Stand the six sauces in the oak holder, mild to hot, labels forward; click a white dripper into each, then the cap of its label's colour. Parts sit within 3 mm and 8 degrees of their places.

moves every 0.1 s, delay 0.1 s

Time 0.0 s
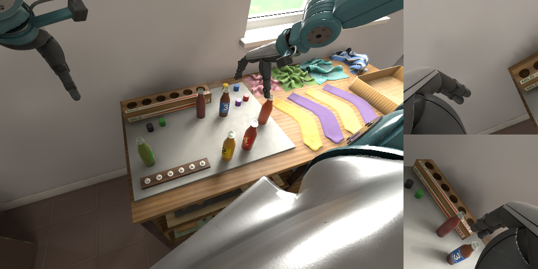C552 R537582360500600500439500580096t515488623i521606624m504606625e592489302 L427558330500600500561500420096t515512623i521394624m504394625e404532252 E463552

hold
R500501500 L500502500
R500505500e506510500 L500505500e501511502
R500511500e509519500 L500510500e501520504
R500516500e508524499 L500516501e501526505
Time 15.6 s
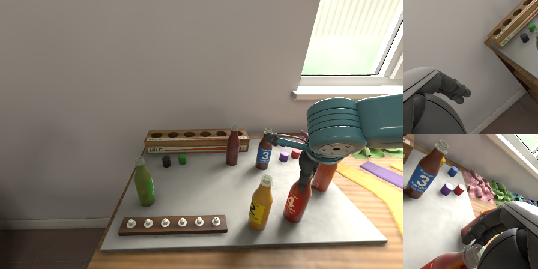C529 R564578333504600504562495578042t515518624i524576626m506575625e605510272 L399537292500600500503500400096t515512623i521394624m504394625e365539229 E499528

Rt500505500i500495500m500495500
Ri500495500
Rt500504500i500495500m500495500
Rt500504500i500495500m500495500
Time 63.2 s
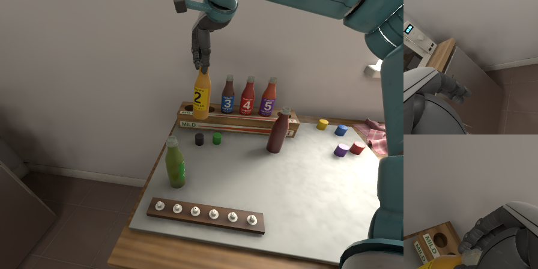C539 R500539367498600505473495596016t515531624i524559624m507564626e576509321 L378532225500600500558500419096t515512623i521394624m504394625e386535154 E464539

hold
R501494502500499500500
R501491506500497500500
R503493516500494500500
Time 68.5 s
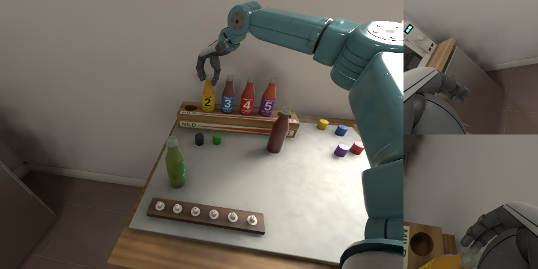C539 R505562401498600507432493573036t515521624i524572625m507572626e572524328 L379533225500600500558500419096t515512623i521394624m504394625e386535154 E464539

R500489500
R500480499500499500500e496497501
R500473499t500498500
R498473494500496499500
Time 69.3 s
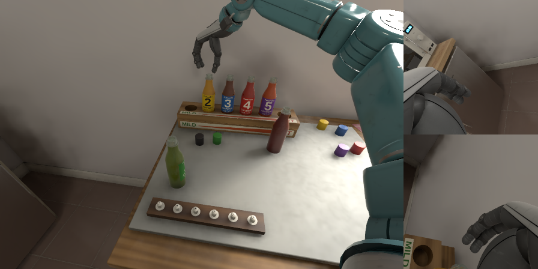C539 R504549396498600507425493566043t515518624i524576625m507575626e573520327 L379532225500600500558500419096t515512623i521394624m504394625e387535154 E464539

R483502446499472501500
R483504446498471500500
R483506446498471500500
R483507446498470500500
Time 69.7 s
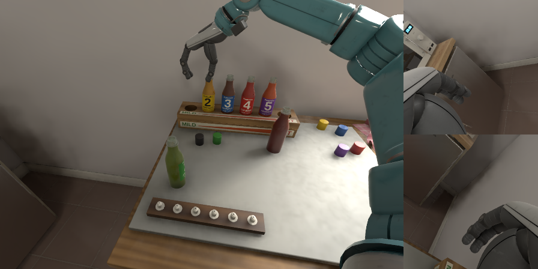C539 R496549372495600505405494529043t515518624i524576625m507575626e579522326 L379532225500600500558500419096t515512623i521394624m504394625e386535154 E464539

R483508446498470500500e496507504
R482509446498471500500e493504504
R482510446498471499500e490497503
R483511448498473499500
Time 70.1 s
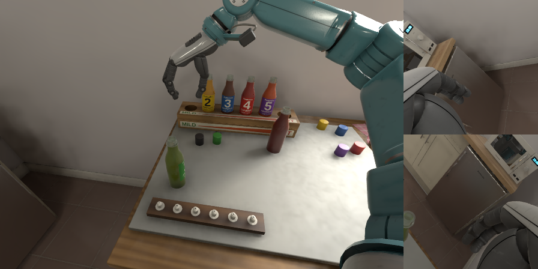C539 R490551352494600502400494493043t515518624i524576625m507575626e578524327 L379532225500600500558500419096t515512623i521394624m504394625e386535154 E464539

R485513452498476500500
R488515464498481500500
R493514478499487500500
R497511490500493500500
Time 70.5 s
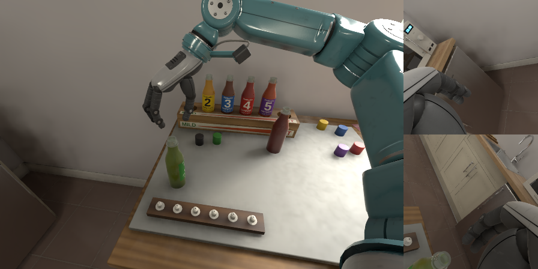C539 R483557330495600498411495455043t515518624i524576625m507575626e573524328 L378533225500600500558500419096t515512623i521394624m504394625e386535154 E464539

R499505497500497500500
hold
hold
R500500500
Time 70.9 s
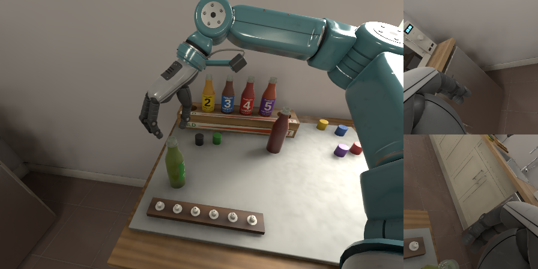C539 R482560327496600497414495449043t515518624i524576625m507575626e572524329 L378533225500600500558500419096t515512623i521394624m504394625e386535154 E464539

R500501500
R500507500
R500514501e503499498
R501523501e502499499
R501529500e503503500
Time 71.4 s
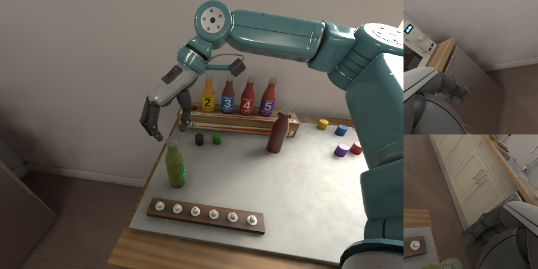C539 R482562327496600497414495449043t515518624i524576625m507575626e572525329 L378533225500600500558500419096t515512623i521394624m504394625e386535154 E464539

R500527500e502505500
R500519500e501500499
R500510500e500497499
hold
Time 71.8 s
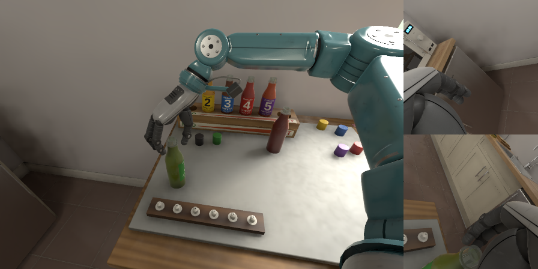C539 R482573327496600497414495449043t515518624i524576625m507575626e573525329 L378533225500600500558500419096t515512623i521394624m504394625e386535154 E464539

hold
Rt500503500i500498500m500496500
Rt500505500i500496500m500494500
Rt500505500
Rt500505500i500496500m500494499
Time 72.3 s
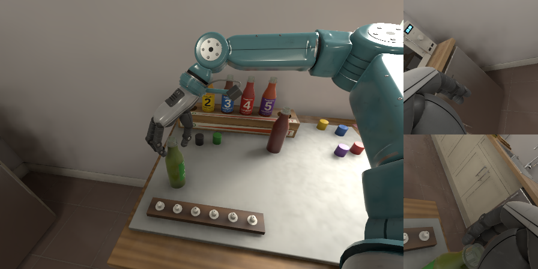C539 R482574327496600497414495449038t515520624i524574625m507572626e573525328 L379532225500600500558500419096t515512623i521394624m504394625e386535154 E464539

Rt500504500i500496500m500494499
Rt500504500i500496500m500494500
Rt500504500i500496500
Rt500504500i500496500m500501500
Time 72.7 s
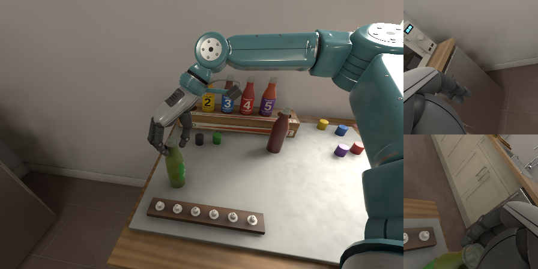C539 R482574327496600497414495449027t515525624i524569625m507566625e573525328 L379532225500600500558500419096t515512623i521394624m504394625e386535154 E464539

Rt500504500i500496500
Rt500505500i500496500
Rt500505500i500496500
Rt500501500i499500500m500499500
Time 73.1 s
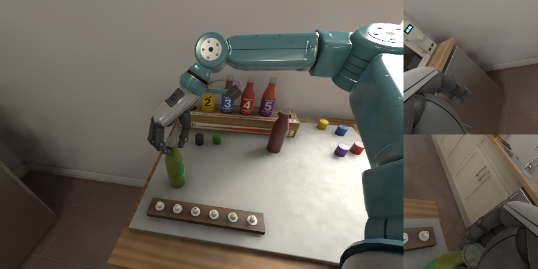C539 R482574327496600497414495449022t515529625i524565625m507567625e573525328 L379532225500600500558500419096t515512623i521394624m504394625e386535154 E464539

Rt500506498i499498499m500496499
Rt501513496i499495498m500493498
Rt502517495i499492498m499491497
hold
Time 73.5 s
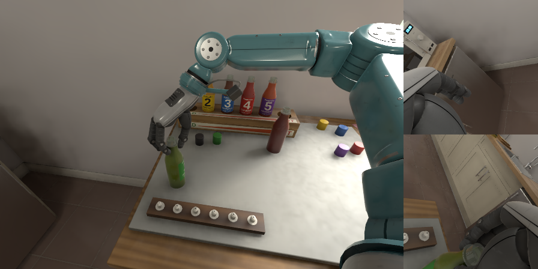C539 R482574327496600497414495449020t515530624i524565625m507566625e573525328 L379532225500600500558500419096t515512623i521394624m504394625e386535154 E464539

Rt502516495i499492498m499491497
hold
hold
R500494500500502500500
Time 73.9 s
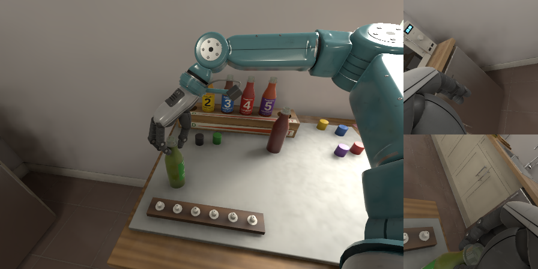C539 R482574327496600497414495449018t515531624i524563625m506565625e573525328 L379532225500600500558500419096t515512623i521394624m504394625e386535154 E464539

R500488503500505500500
R501480515500513500500
R502477528500521500500
R503478539500528500500
